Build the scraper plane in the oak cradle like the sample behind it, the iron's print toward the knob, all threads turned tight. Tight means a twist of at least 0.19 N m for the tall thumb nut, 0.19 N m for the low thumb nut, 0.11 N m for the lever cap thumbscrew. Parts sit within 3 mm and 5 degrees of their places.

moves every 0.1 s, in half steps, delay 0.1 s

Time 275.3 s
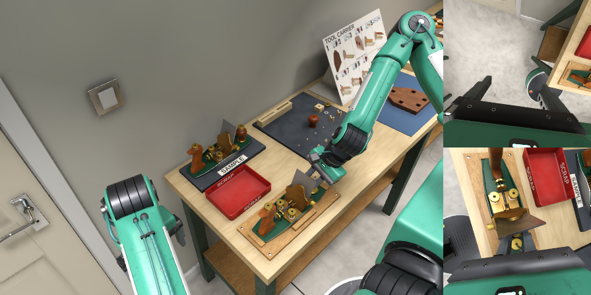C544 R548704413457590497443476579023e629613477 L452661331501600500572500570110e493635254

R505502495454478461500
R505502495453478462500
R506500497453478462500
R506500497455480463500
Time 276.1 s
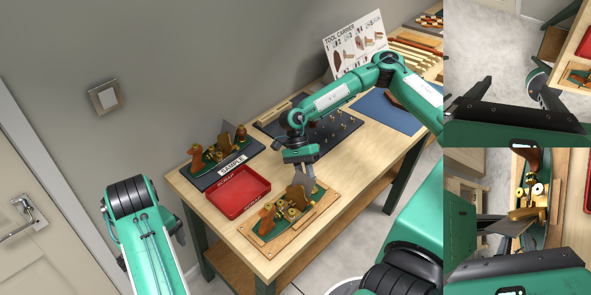C544 R550703412521572433432560543023e622650489 L452661331501600499572500570110e493635254

R506498499457478463500
R506498499464482470500
R504498499473486476500e464542480
R504500499485492486500
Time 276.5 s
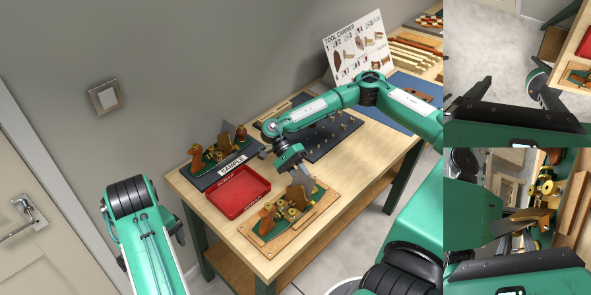C544 R551703411548539421447584510023e612665485 L452661332501600499572500570110e493635254

R504500501495498497511
hold
hold
R502500500
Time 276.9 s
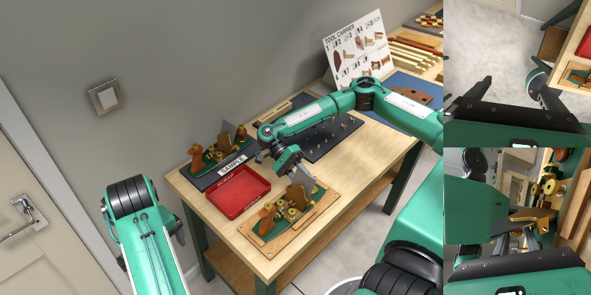C544 R551703412552531421452588503034e610668484 L453661332501600499572500570110e493635254

R502500500502502502500
R502500500517508513500
R502502500533516527500
R500502500550524542500
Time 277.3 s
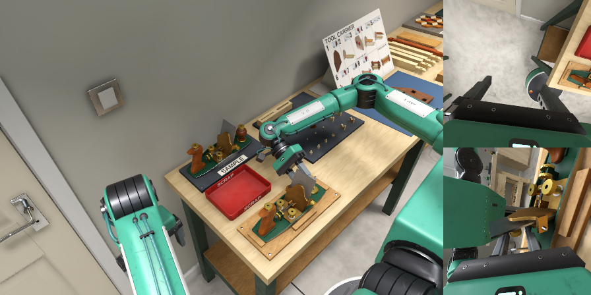C544 R550703412547541422447584512034e612666485 L452661332501600499572500570110e493635254

R498502502562530552500e567396521
R497502505567534557500
R497502505567534557500
R495500505565534555500e544366474
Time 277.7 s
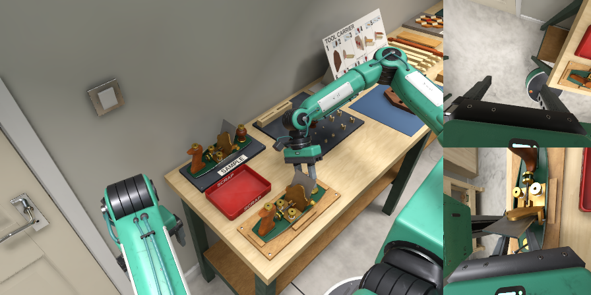C544 R550704412506583445430542557034e625645489 L453661331501600499572500570110e493635254

R495498507563532556500
R497496505560528550500
R499496504553526545500e475382417
R499498506551526544500e452424425
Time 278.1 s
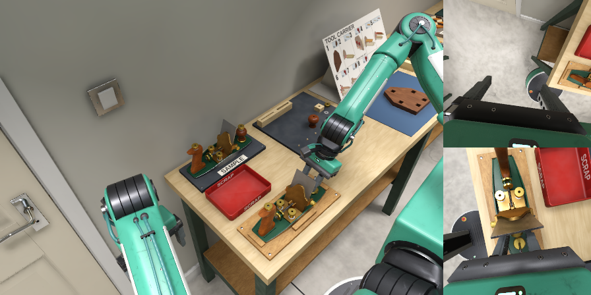C544 R549704413462592490440483578034e631614478 L453661331501600499572500570110e493635254

R499498508555528545500
R497494507556530549500
R496492503549526546500
R498492500539520538500e393508415
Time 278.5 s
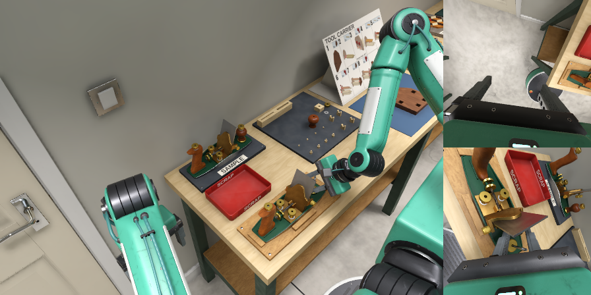C544 R548704414436570533469438572034e615603461 L452661332501600499572500570110e493635254

R500494502524512522500e434506441
R502496502510506508466
hold
hold
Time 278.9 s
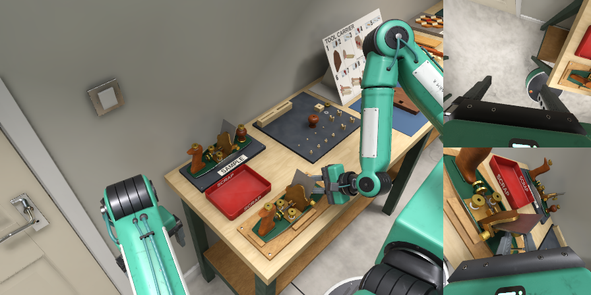C544 R548703414431554547484424563023e600604449 L453661332501600499572500570110e493635254

hold
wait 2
R502500500490494490500
R502502500478490482500
R504502499466484471500e586496572
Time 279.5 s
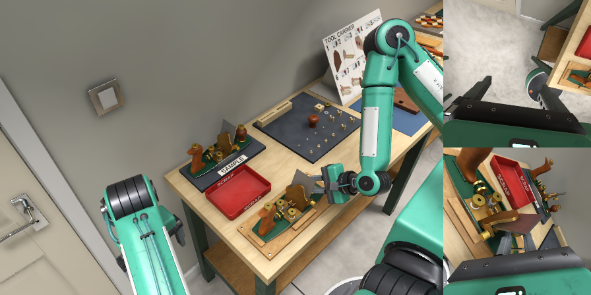C544 R548703414432558545480426565023e603603451 L452661331501600500572499570110e493635254

R504504497457480465500
R506504497454478461500e594502562
R506504497454478461500
R506502497455478463500
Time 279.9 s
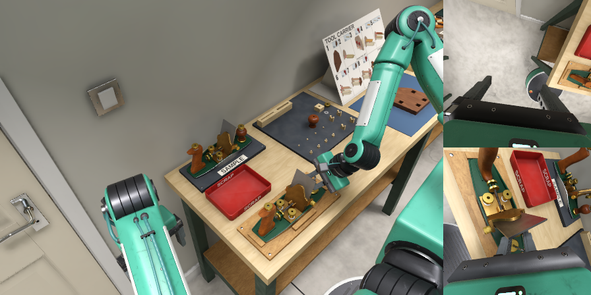C544 R548704414445582516455455577023e622603466 L453661332501600499572500570110e493635254

R506502497455478463500
R504500497455480463500
R506500497453480462500
R506500497453478462500
